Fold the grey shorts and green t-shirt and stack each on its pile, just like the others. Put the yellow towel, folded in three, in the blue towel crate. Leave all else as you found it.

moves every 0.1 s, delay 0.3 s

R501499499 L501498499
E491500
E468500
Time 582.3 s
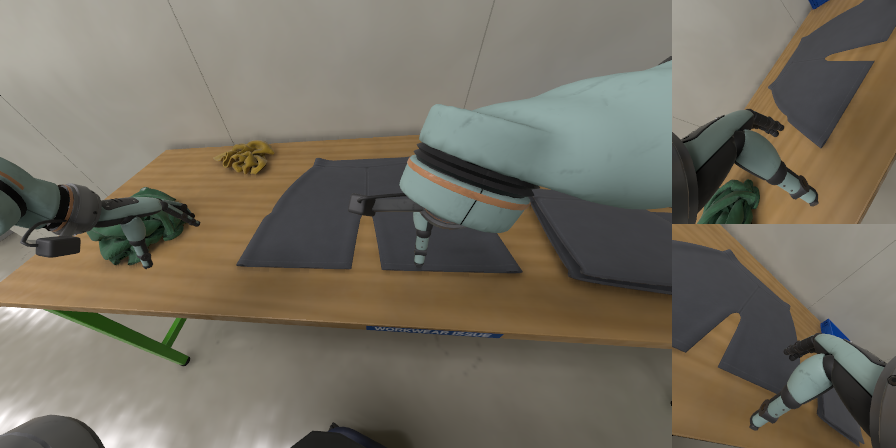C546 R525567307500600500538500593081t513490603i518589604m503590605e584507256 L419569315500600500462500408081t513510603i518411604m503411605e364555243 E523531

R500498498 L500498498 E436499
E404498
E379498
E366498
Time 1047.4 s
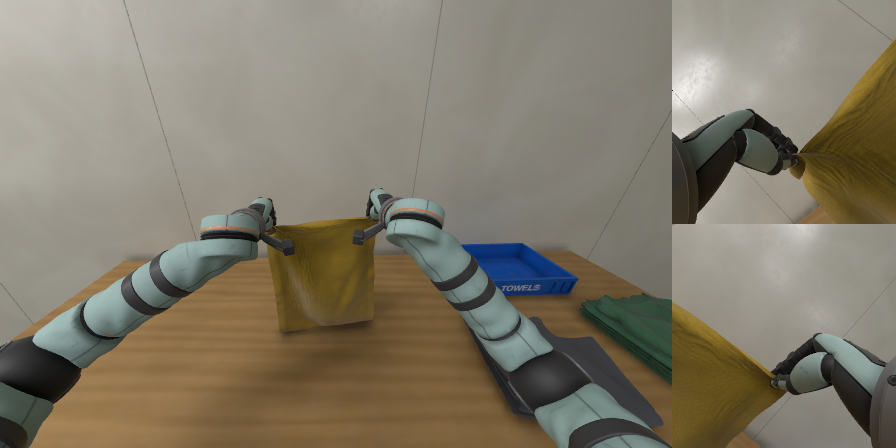C525 R520554373490573567495432573000t512533605i518542605m504545607e575586298 L461558369496574568505568427000t512470605i519459605m504458607e403574293 E500518

R502517480496500500500 L501518480497500500500e497511494
R502516481496500500500 L501516481497500500500e498512494
R502515482497500500500 L501515482497500500500e498511495
R502514483497500500500 L501514483497500500500e499510495
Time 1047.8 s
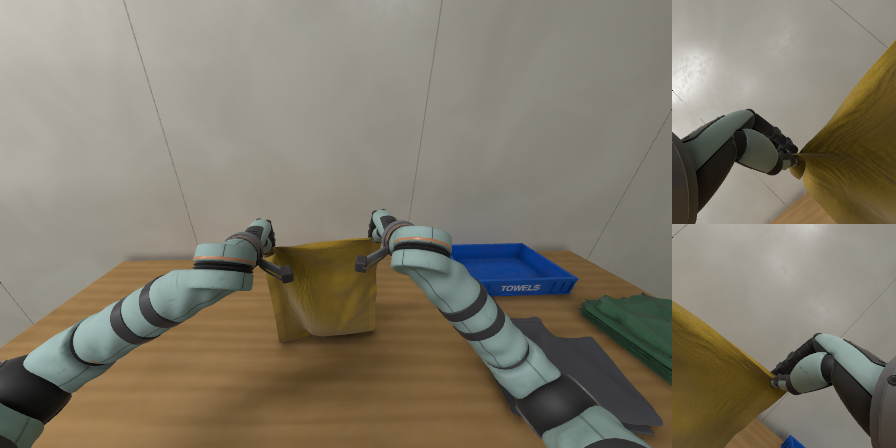C525 R521562365490576564495435576000t512533605i518542605m504545607e577593294 L462565361496577564505564424000t512470605i519459605m504458607e401579290 E500518

R502513484 L501513484497500500500e499510495
R502512485498500500500 L501512486e499508495
R502511487497500500500 L501511487498500500500
R502510488 L501509488498500500500
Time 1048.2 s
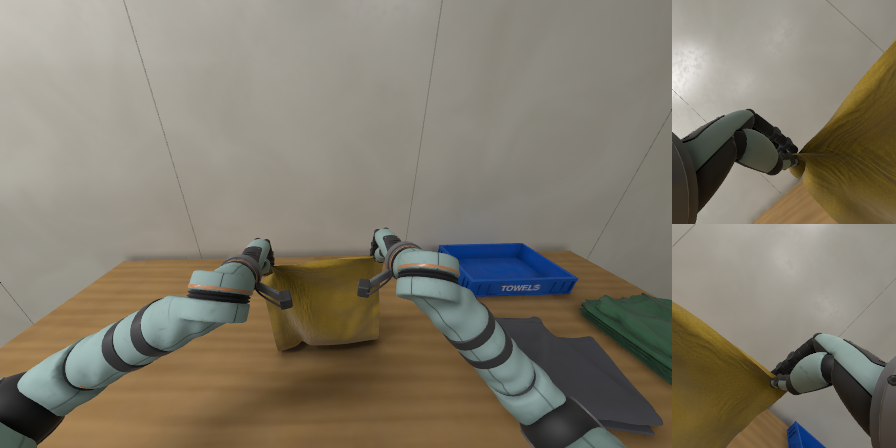C525 R521570356490579560495439579000t512533605i518542605m504545607e578600290 L462574352497579561505561421000t512470605i519459605m504458607e400584288 E500518

R501509489498500500500 L501508489498500500500
R501507491 L501507490498500501500
R501503494 L500504494
hold
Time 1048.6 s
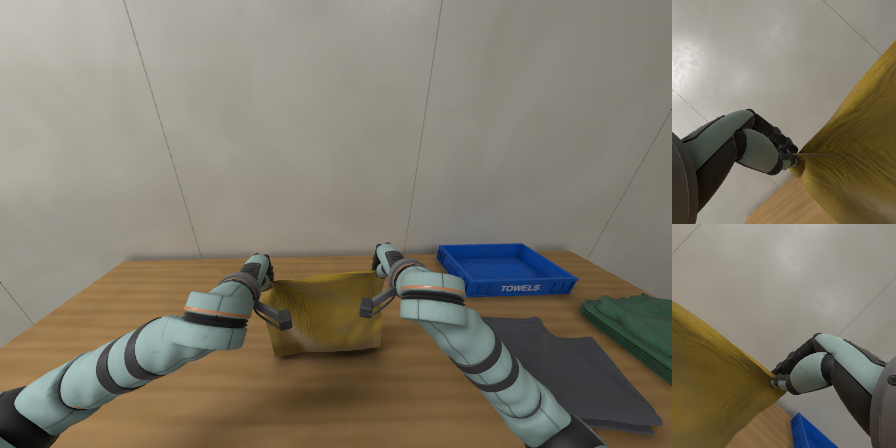C525 R522576351490581558495441581000t512533605i518542605m504545607e579604287 L463579347497581559505559419000t512470605i519459605m504458607e399588286 E500518

hold
hold
hold
hold
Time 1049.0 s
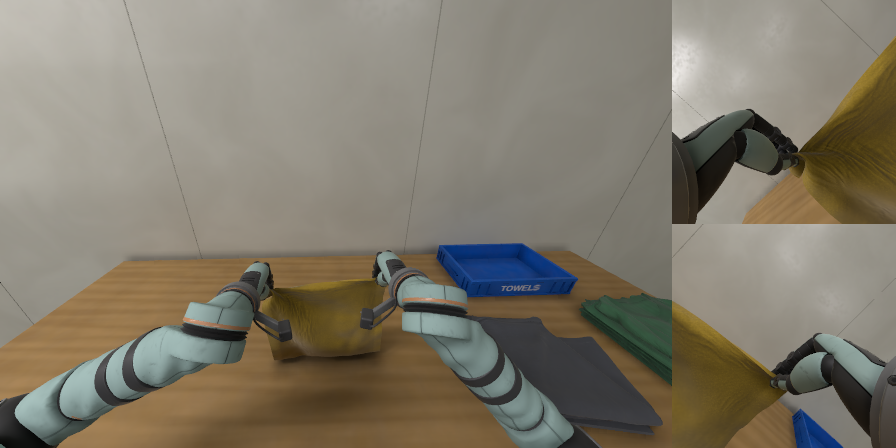C525 R522578348490581557495442581000t512533605i518542605m504545607e579606285 L463582345496582557505558418000t512470605i519459605m504458607e399590285 E500518

hold
hold
hold
hold
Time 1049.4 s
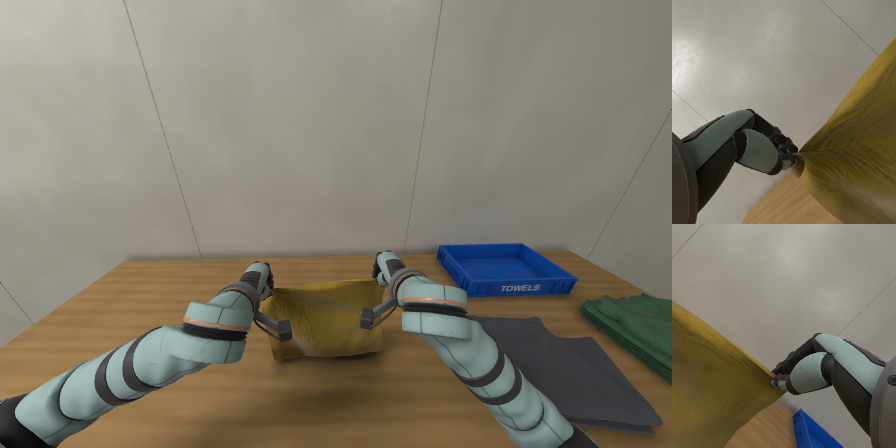C525 R522578348490581557495442581000t512533605i518542605m504545607e579606285 L463582345496582557505557418000t512470605i519459605m504458607e399590285 E500518

hold
hold
hold
hold
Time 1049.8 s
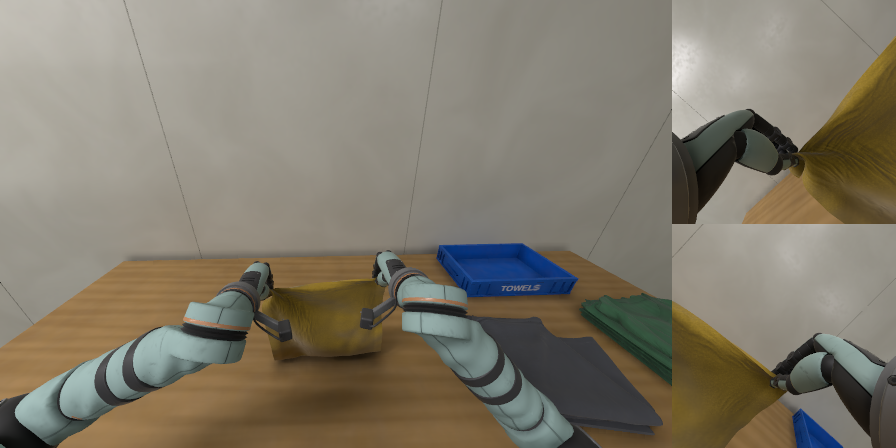C525 R522578348490581557495442581000t512533605i518542605m504545607e579606285 L463582345496582557505557418000t512470605i519459605m504458607e399590285 E500518

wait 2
R501502495498500499500 L500501495498500500500
R502506491496500499500 L500505491497500500500
R502509488495500500500 L501508488496500500500i496521489
R502510486494500500500 L501510486494499500500
R502513484493500499500 L501513484493499499500
R502515483493500499500 L501514482493500499500t505468484i496521488m501514492e501509495
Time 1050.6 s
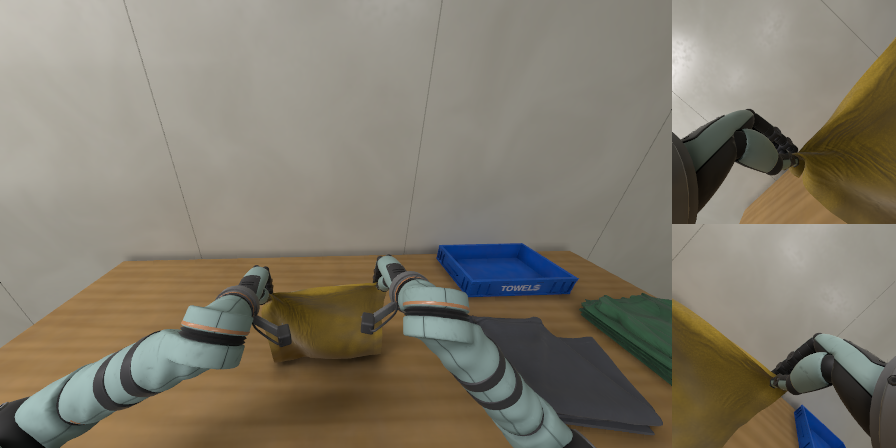C525 R522580347491583555494445583000t512533605i518542605m504545607e578607284 L463583343497583555505556417000t512470605i519459605m504458607e399591284 E500518

R502515482493500499500 L502515481492500500500e501509495
R502515482492500499500 L502515482492500500500e503511495
R502515482492500499500 L501516482492500500500
R501515482492500499500 L501516482492500500500
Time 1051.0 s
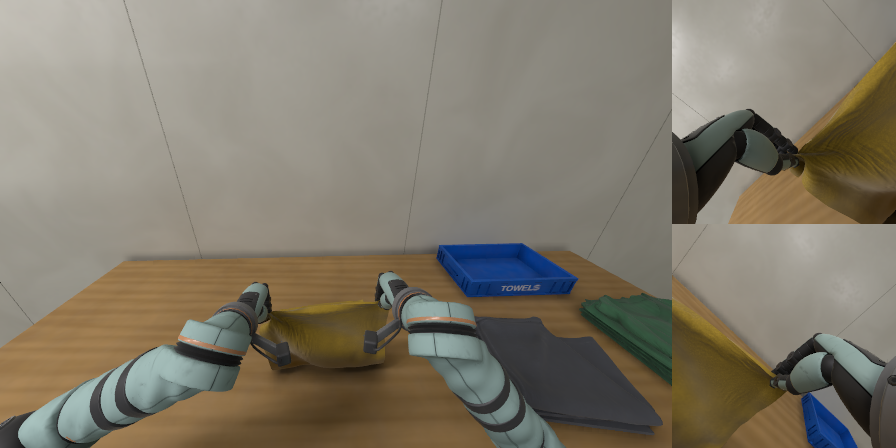C525 R523586340491588547494453588000t512533605i518542605m504545607e576612281 L464589336497588547506548412000t512471605i518460605m504458607e401596282 E500518

R501515482491500499500e491511490 L501515482492500500500
R502516483491501499500 L501515482491500500500
R502516483491500499500 L502515483490500500500
R502515483491500499500e493509490 L501515483491500499500
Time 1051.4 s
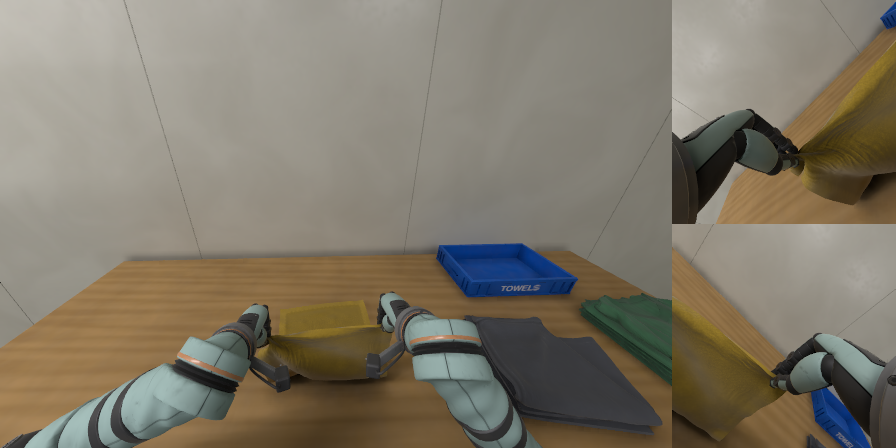C525 R523595331493594534493465593000t512533605i518542605m504545607e572618276 L464598327498593536506536407000t512471605i518459605m502459607e402601280 E500518

R502513484491500499500e499505493 L501514484492500499500
R501512486492500499500e497505493 L501513486492500500500
R501510488494500500500e496505493 L501510489494500500500e498499499
R501507491495500500500e498504495 L501507491495500500500e494495502
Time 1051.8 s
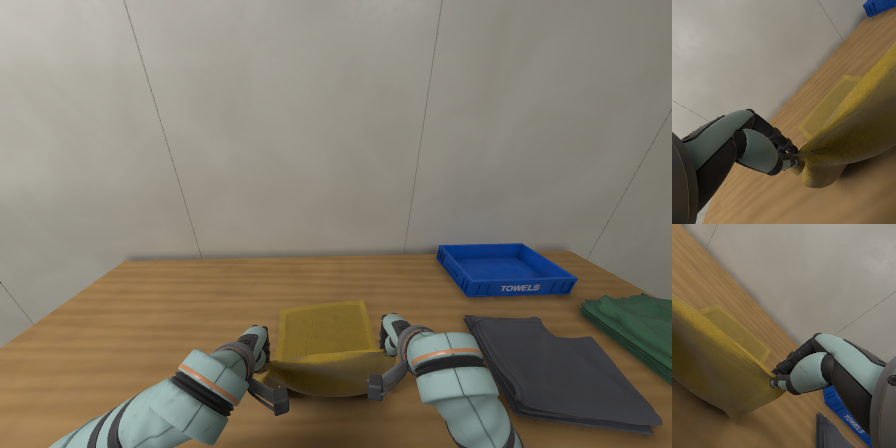C525 R524602324494597522493478597000t512533605i518541605m504545607e568623271 L465606320499597523507523403000t512471605i518459605m502459607e404606277 E500518

R501503495 L500503494
hold
hold
hold
